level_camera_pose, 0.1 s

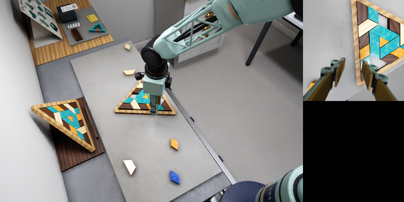R 9 819 556, -1 100 1, 26 -1 97, 50. Base. Camera 926, -1 81 58, 100 1 0
R502705389499600501526499597050 B500500500

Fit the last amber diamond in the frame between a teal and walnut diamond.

R508704377500600500534500594050
